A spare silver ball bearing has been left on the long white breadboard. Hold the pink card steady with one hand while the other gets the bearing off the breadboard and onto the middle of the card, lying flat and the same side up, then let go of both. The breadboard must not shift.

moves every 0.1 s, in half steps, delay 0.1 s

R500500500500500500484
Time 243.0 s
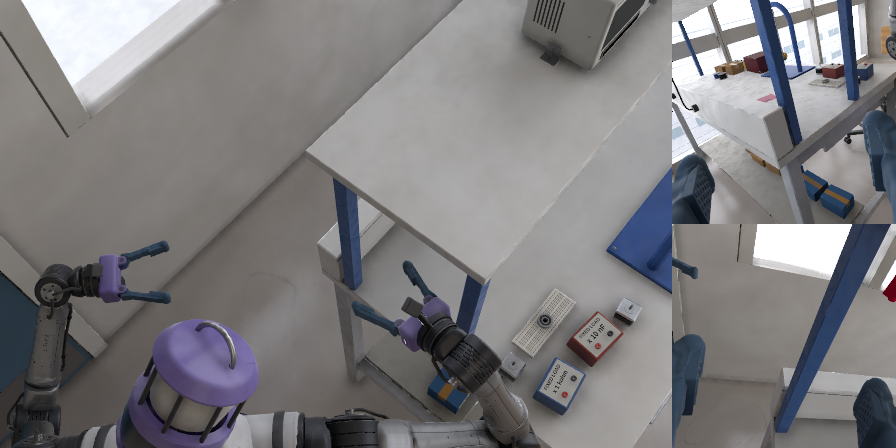C561 R506791383439529573577502564100e563850331 L402826409599507515515497401100e326876344

R511504486501498501500
R528508463501494501468
R547514443503490503500
R560520430504486504469e466548498
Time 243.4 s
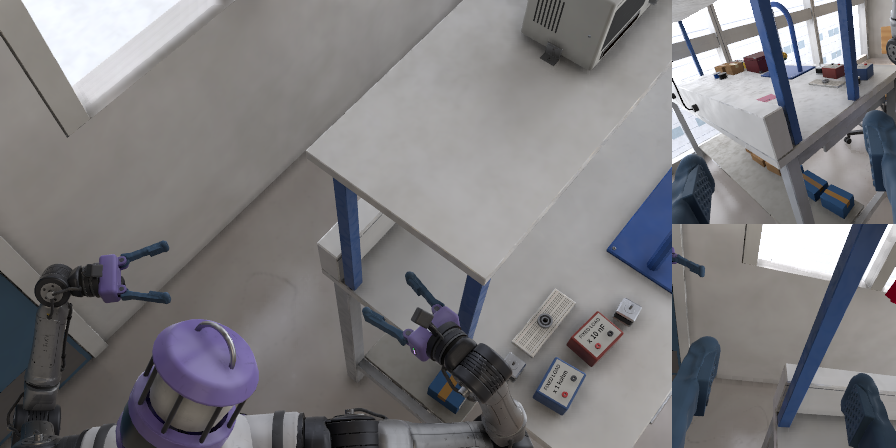C561 R510792377436528572575502566071e561854331 L402826409599507515515497401100e326876344

R570526428504484504500e473544468
R575528431503482503482e482532438
R583530441503482503500e489520422
R588532455501482501482e496508418
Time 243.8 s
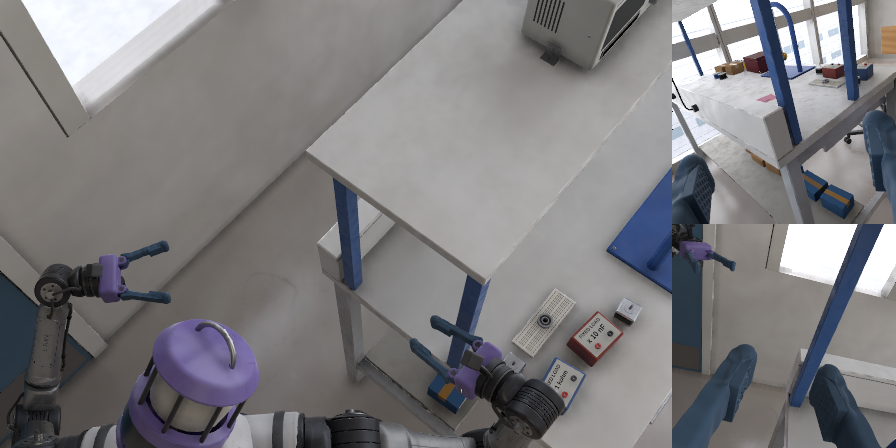C561 R526798362427523564566502575036e555864325 L402826409599507515515497401100e326876344

R594532480500484500500e507488421
R596528510499486496478e520468430
R593526537496490493500e532448442
R586526558494494492500e539436460
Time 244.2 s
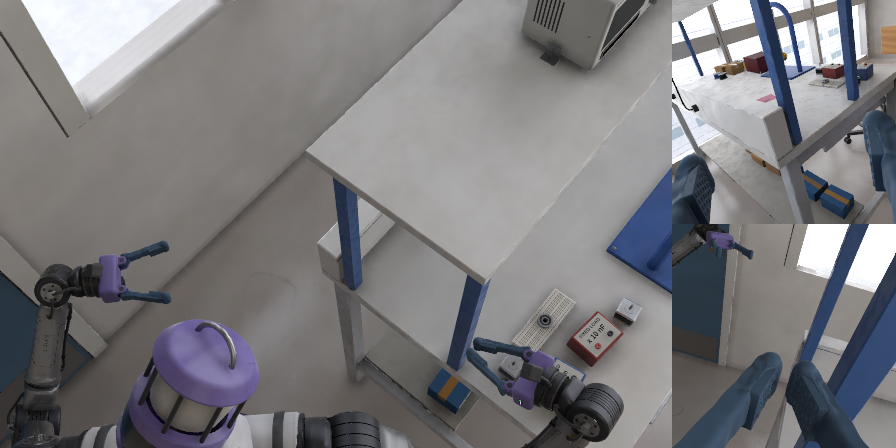C561 R546804360420523555557501582000e556862309 L402826409599507515515497401100e326876344

R578524572494496492500e539438491
R571522582496500490500e539444521
R566522587494502489500
R561524590494504489500
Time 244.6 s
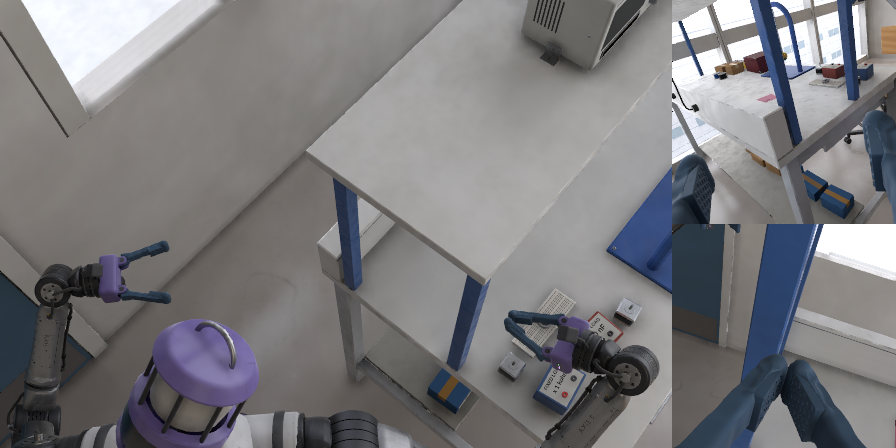C561 R563809375420530552555501584000e564849306 L402826409599507515515497401100e326876344

R557528591494506489500
R552532593494510492500
R548538594494514492500
R544546593496516490500
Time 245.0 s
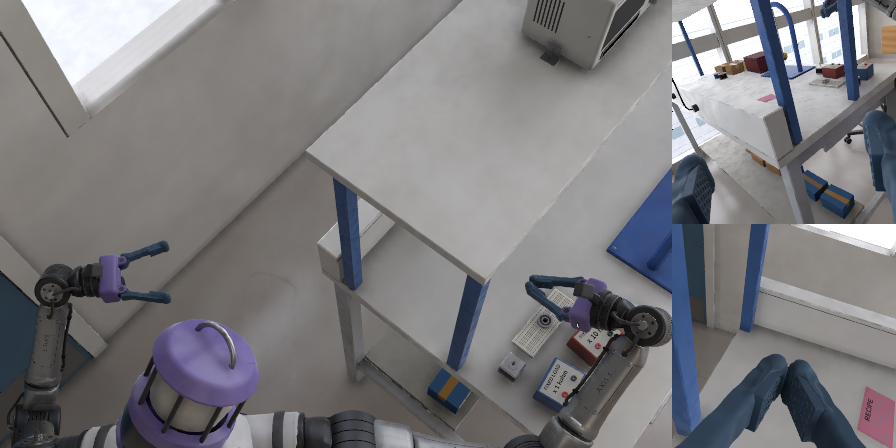C561 R575816395424537553558502582000e570837314 L402826409599507515515497401100e326876344

R538554590496518493500
R534564586497522494500
R528572583499528496500e504486507
R521576579499530496500e501496504
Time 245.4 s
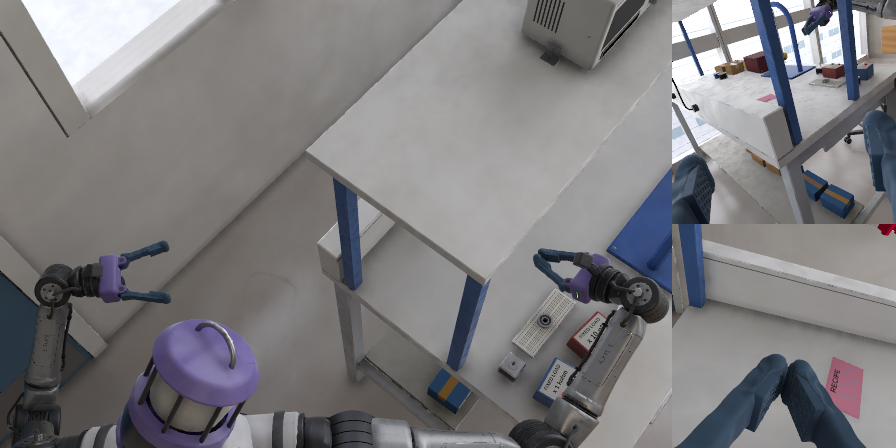C561 R583828414433542562568501573000e573829320 L402826409599507515515497401100e326876344

R517580578497532497500e497504503
R514580578500534497500
R510578579499532496500
R508572580497530497500
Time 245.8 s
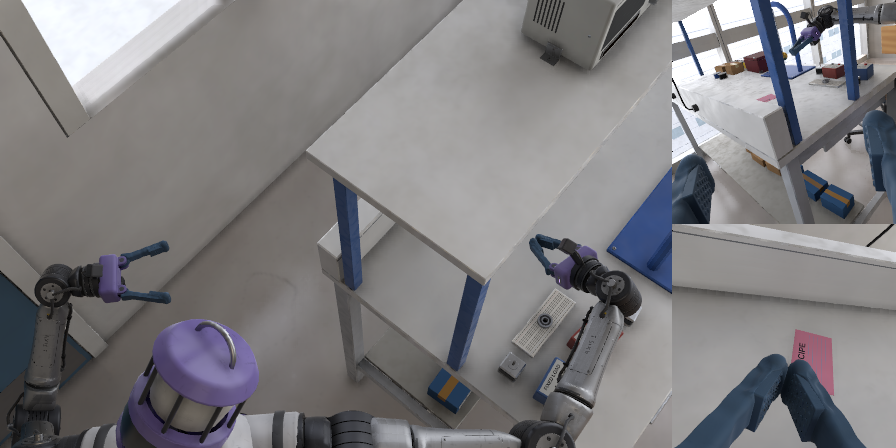C561 R586846431449543574583501556000e573829321 L402826409599507515515497401100e326875344

R511564578497530497500
R512556571496528496500
R512548568496526496500e489524548
R510550576493528496500e480542561
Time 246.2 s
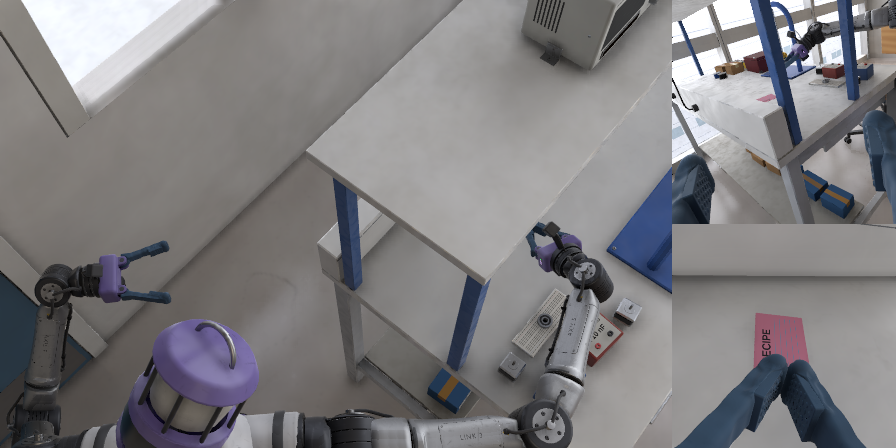C561 R588859447466547582592501538000e572828329 L402826409599507515515497401100e326875344

R507556588490530496500
R500550583490532496500
R497542569490532496500
R497530547493524496500
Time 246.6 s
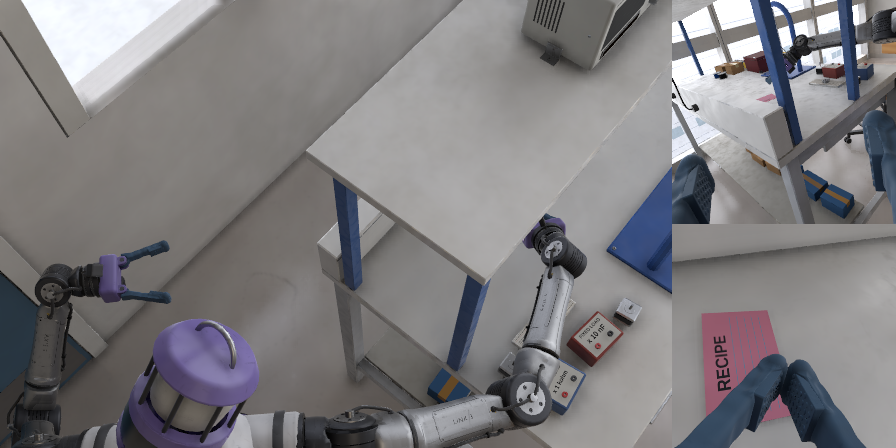C561 R588870465484553583598501518000e567836344 L402826409599507515515497401100e326876344

R496520530494518497500
R500510514
hold
R500500500
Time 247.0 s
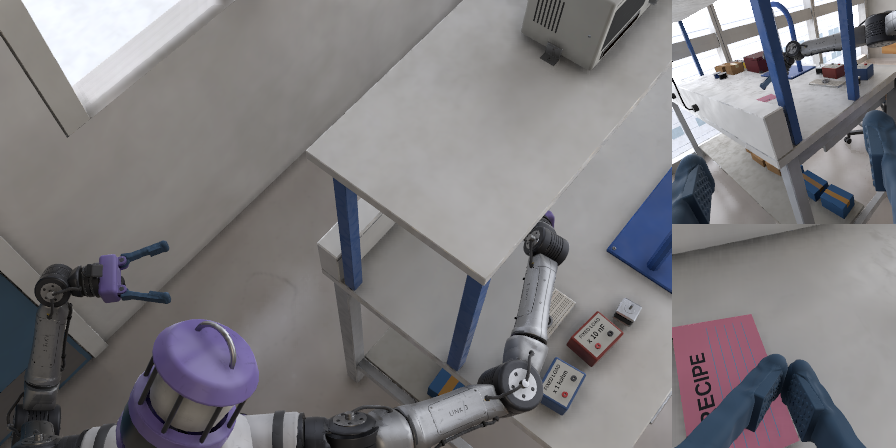C561 R588873471494556583600500507000e564837350 L402826409599507515515497401100e326876344

hold
R500502500 L501500501500500500484
R494518506503498500500 L517506500
R487540513503494500500 L537514499500496503468
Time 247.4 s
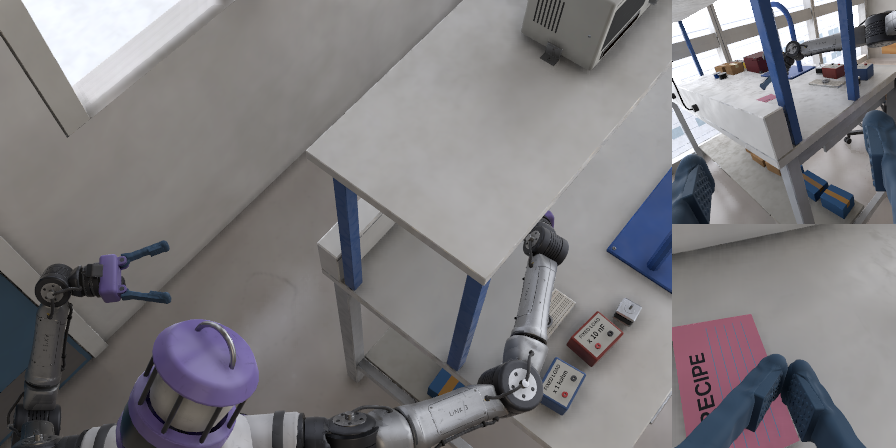C561 R588874471494556583600500507000e564837350 L402827409599507515515497401097e326876345

R486548514503494500500 L557524502499494507500
R487542510503494500500 L569528503499494507484
R493532504 L576530502499494507500
R496524501500498500500 L581532500500494508482e540512511
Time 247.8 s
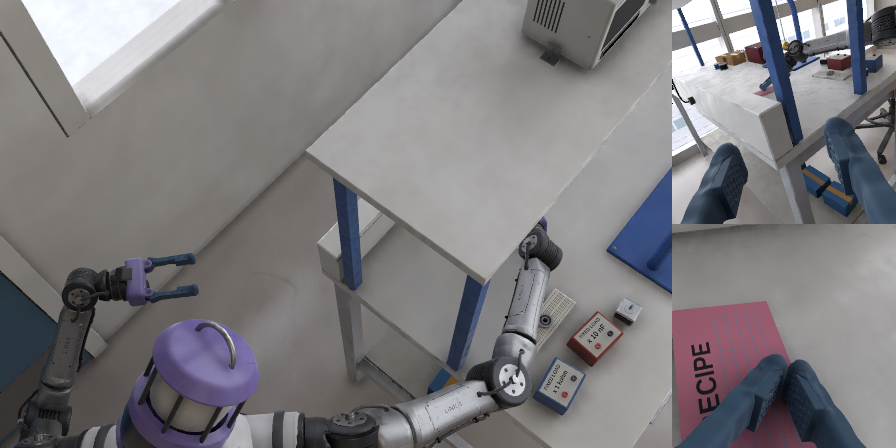C561 R585882473490554584599500512000e560842354 L416832409598511518519497402053e330877346

R489526492499494501500 L581534500500494508500e545514511
R478526482497488500500 L581534503497492509482
R463526464494482500500 L581534503497492509500
R451526453493476502500 L579532502499494507500
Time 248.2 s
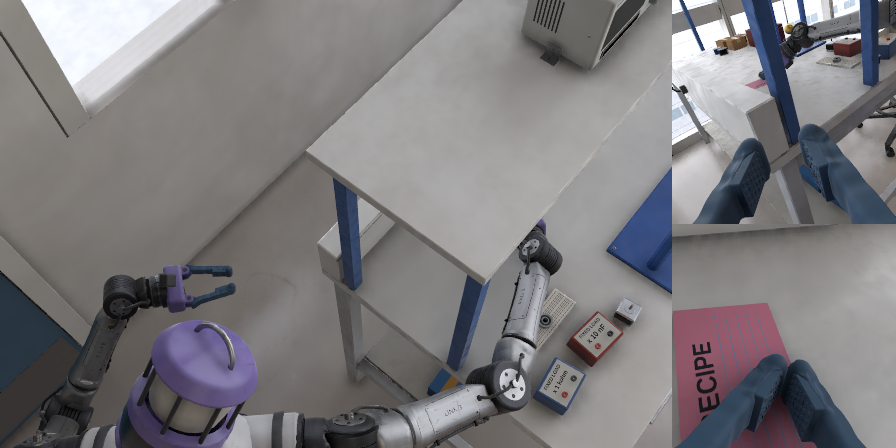C561 R583883471486551585599499517000e560844352 L433839409596517523524498403021e339880348

R461526462494480500500 L555522501500496506500e510492515
Le459470528
Le434458534
R491524494 Le433450535
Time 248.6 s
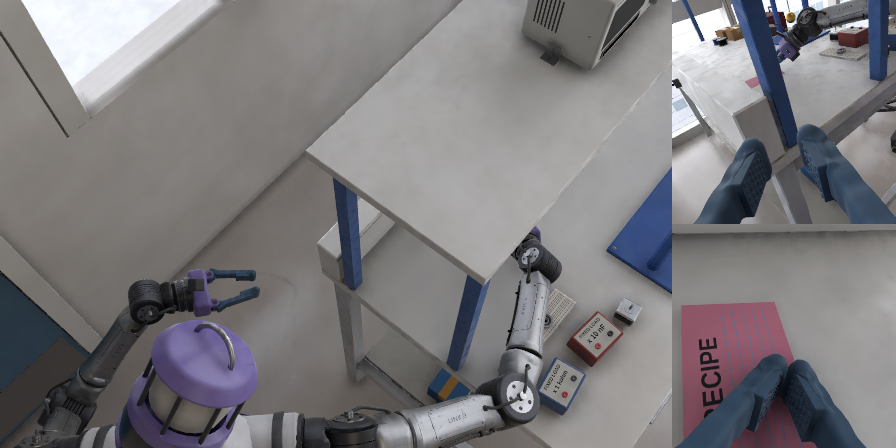C561 R578883466478552582597499526000e563843346 L443843409595520525526499403021e341878352

Le440446533
Le444442532
R489524489496494501500 L509504503497500500480e461448532
R468524469496484501500 L540516502497498503500e510480527
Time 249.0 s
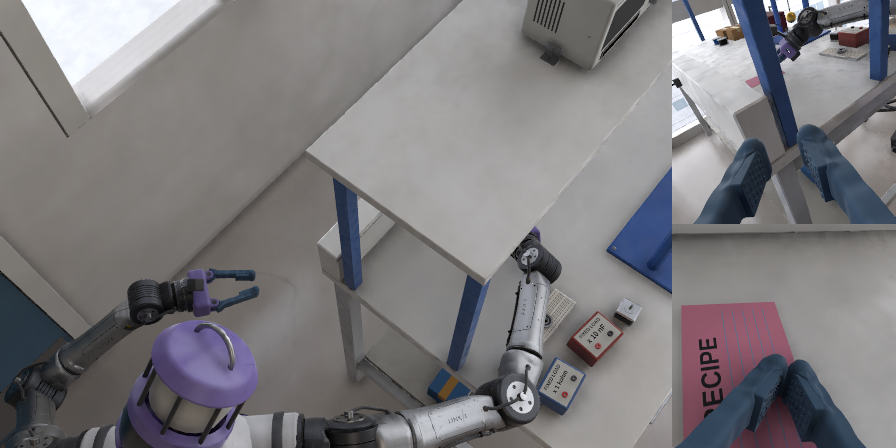C561 R577883466478552582596499527000e563843346 L443843409595520525526499403021e327866360

R448526447494472500500 L568528502499494507500e557514522
R438526435493466502500 L581532500500494508500
R435526435493466502500 L582534502497494509500
R435526435493466502500 L582534502497494509500
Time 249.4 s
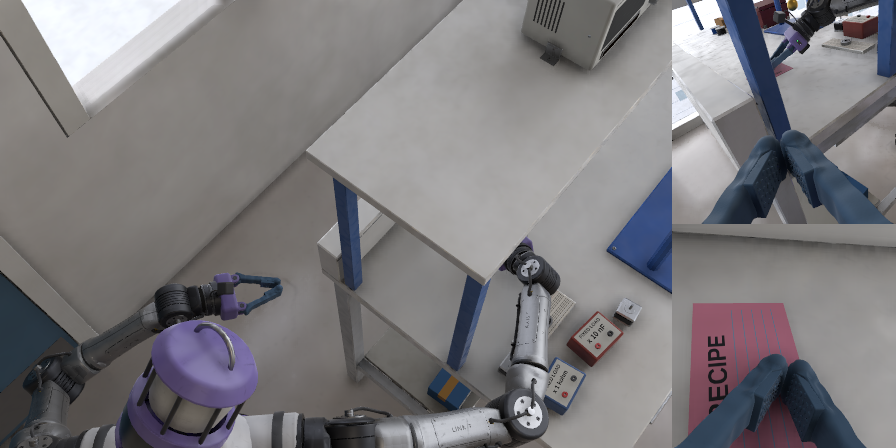C561 R568883455464552577590499544000e566842338 L457849409593525528529499404000e336866365

R435526432494466500500 L581534503497492509500
R435526432492464500500 L582534502497492509500
R435526432492464500500 L582534504497494509500
R435526432493464502500 L581536506497494509500
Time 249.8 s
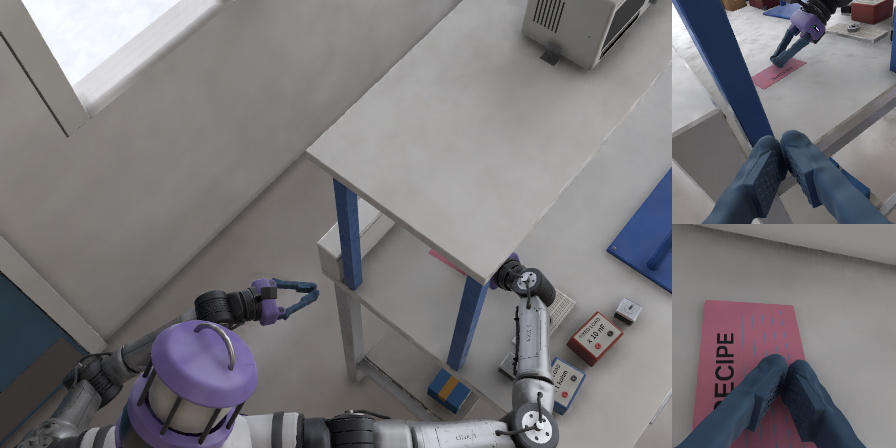C561 R555883443447552567578498563000e569839330 L475856409589531532534499406000e355871366

R435526429493464502500 L581534506499492507500e578498500
R437526430496466501500 L581534506497492509500e571486510
R437526430494466500500 L581534509497494509500e563468524
R435524429494466500500 L581534511496494507500e561458529
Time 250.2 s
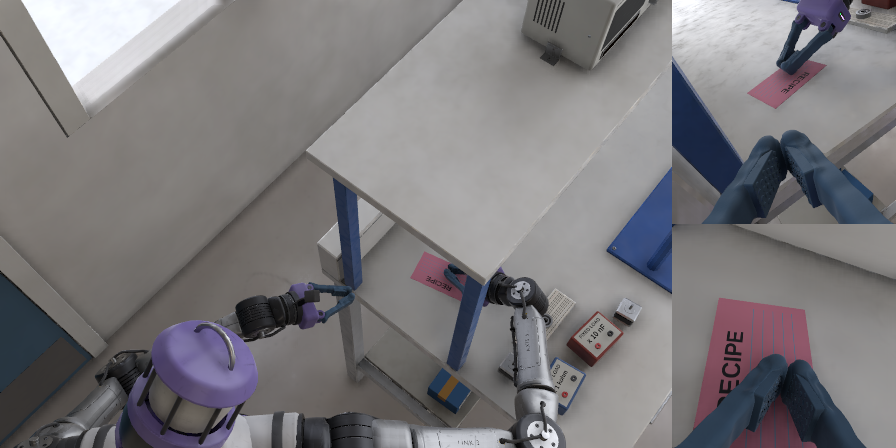C561 R543883430433553553561497579000e571836324 L493863410586537536539500408000e372870367

R435526426492464500500 L577532513496494507500e564456523
R439526430497468503500 L565528510497494506500e558462515
R444526434493470502500 L552522509499494504500e551474502
R454526444494476503500 L538516509499496504500
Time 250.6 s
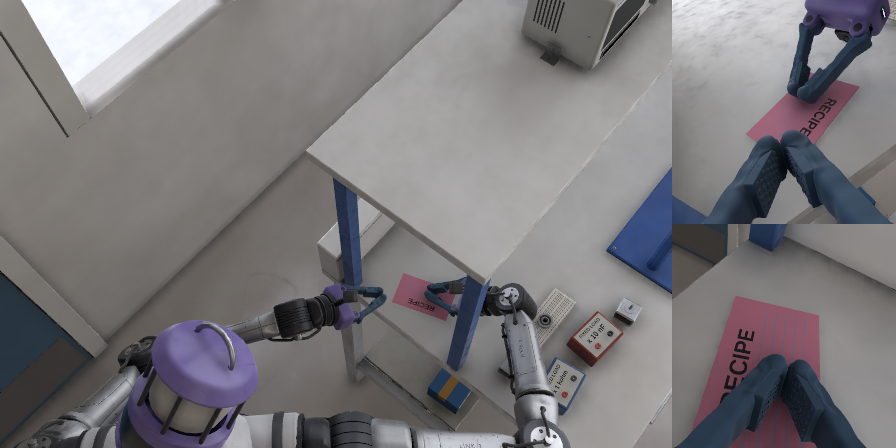C561 R531883417424554535540498592000e572833320 L509870412582542539542500409000e385860372

R465526455496482501500 L527512507499498504500
R477526472
R487524482
L501502501
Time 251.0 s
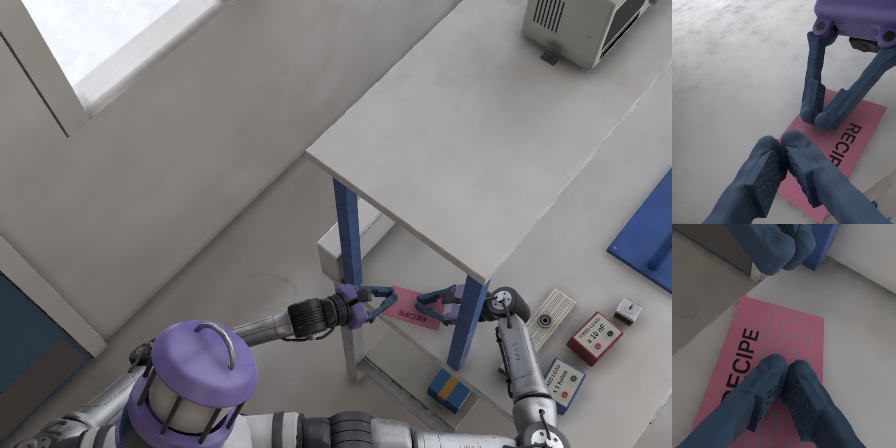C561 R527883412420554528532498595000e572833319 L514872413581544540544500410000e392858371

hold
R493520490 L503504500
R497506494 L503516500497506503500
R503488500496500499510 L506526494496512507500
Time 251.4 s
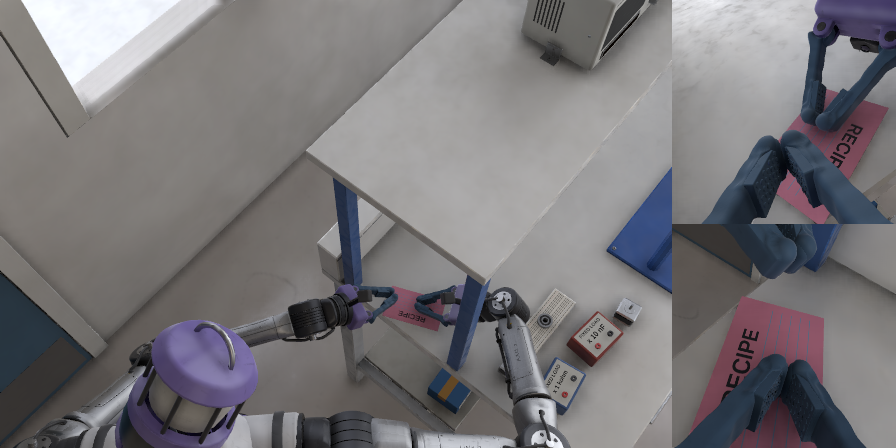C561 R527883411420553528532498595000e572833319 L514872412581544539543500410000e392858371

R518468501497508497500e503490486 L506532491496514510500
R537452499496516496500 L507532490496514510500
R559448505496522493500 L504530493497510509500
R578448514496526490506 L503528494497508506500
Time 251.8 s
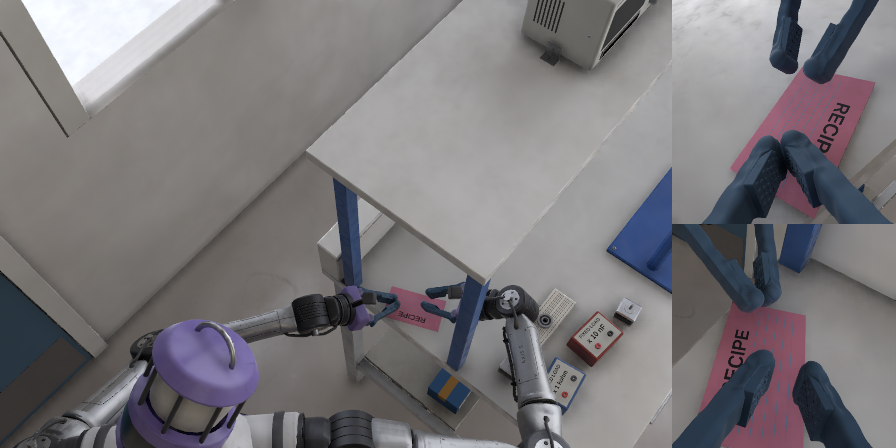C561 R533875411424556533540500592016e572831315 L515879411581551529534500406000e393854373

R588454518494528489500 L501522499497506503500
R591460518491528489505 L500514500e500488508
R594468518491530489500
R594478513493532490506
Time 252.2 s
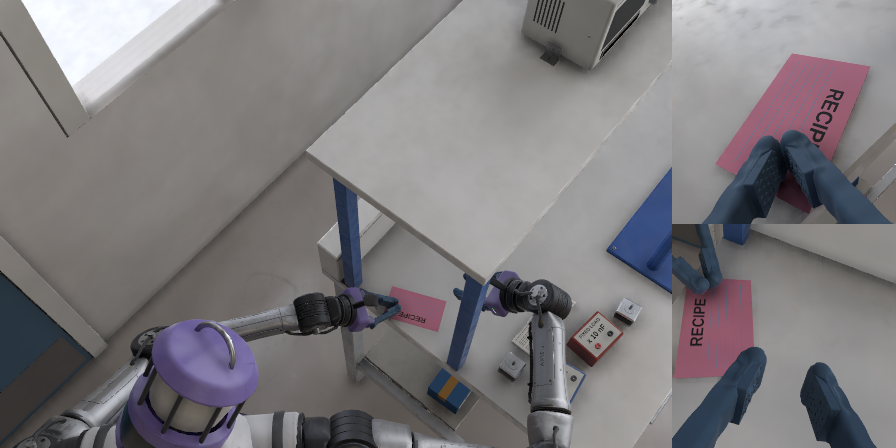C561 R553865415438564545559500581027e572830312 L516882410581552526531500405000e394852374

R586488503493534493500 L499508499500500503500
R578494495494536494505
R571500488496536496500
R565506482497534497505
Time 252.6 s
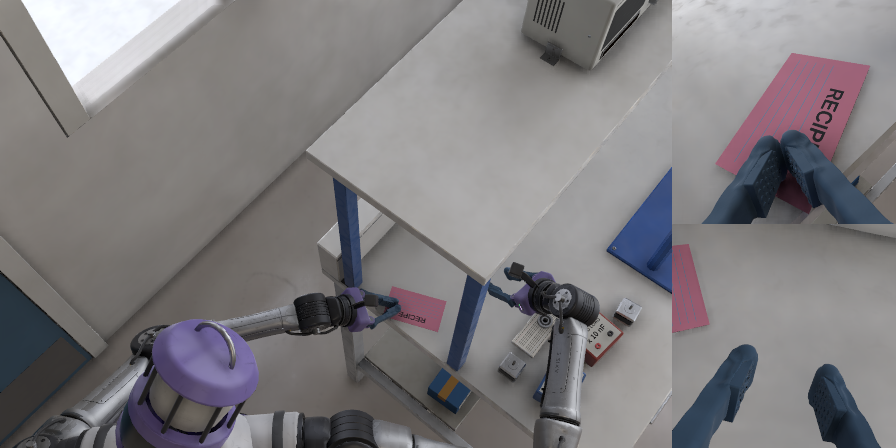C561 R571862415454569556578500563037e572830309 L516883410581552526531500405000e393852374

R559512474500534500500e489514459
R553514471503536500506e485520452
R549518467503536500500
R545520463504534501500e472540454
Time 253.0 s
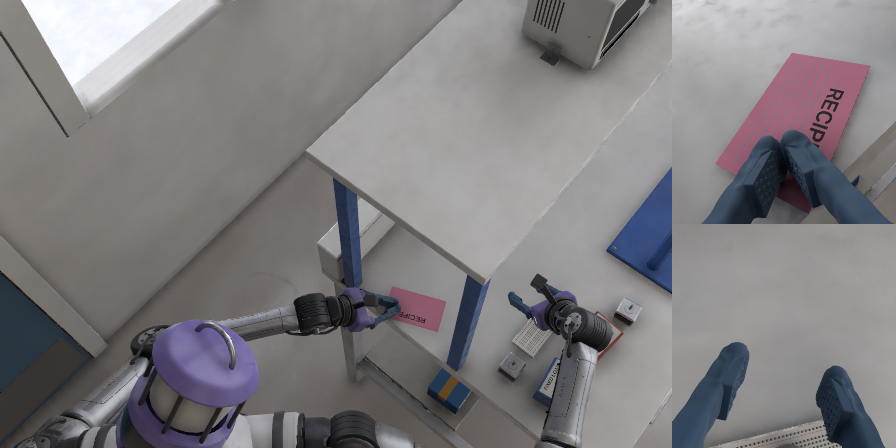C561 R584864409471569566592500540048e569834300 L516883410581552526531500405000e393852374

R538520464504530501500e468546461
R531518468504526501500
R522516477504520501500
R514512483503512500500
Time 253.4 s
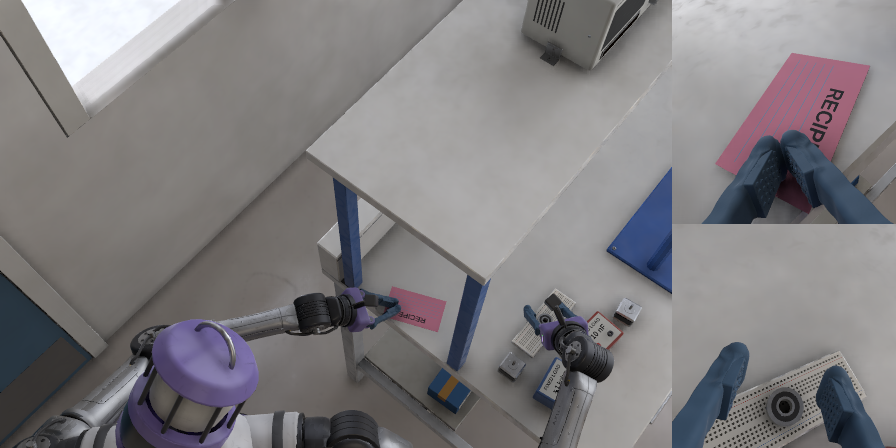C561 R592869401486566573598500519048e563843291 L516883410581552526531500405000e393852374

R507504493503506500500
hold
R500502500
R500502500
hold
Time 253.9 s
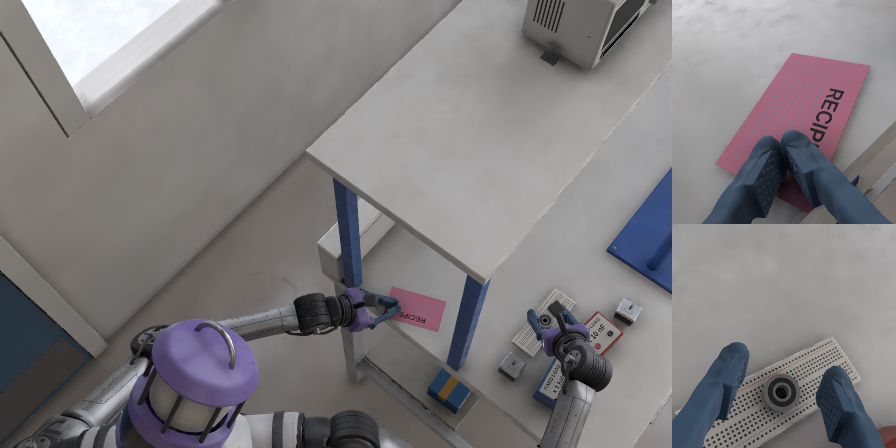C561 R593869399489565575599500515048e561845289 L516883410581552526531500405000e393852374

hold
hold
R500502503
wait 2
R501504501
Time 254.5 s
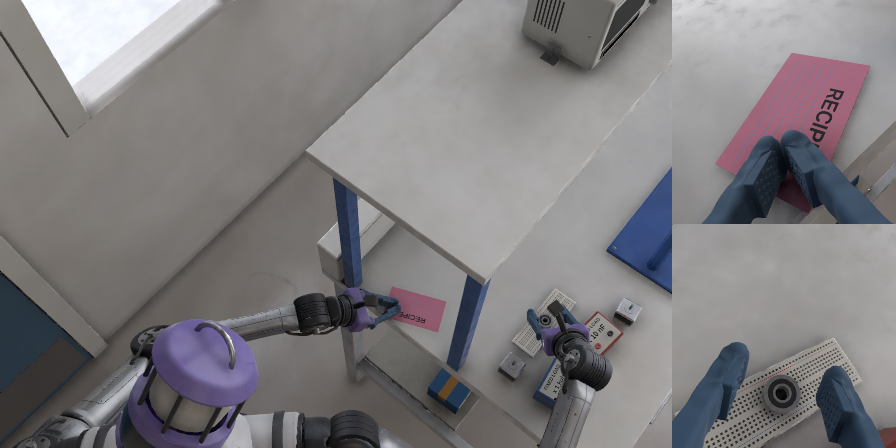C561 R593870400489565575599500515048e561845289 L516883410581552526531500405000e393852374

R504518504497500500500
R507534510497502500500
R507538510
R506532506
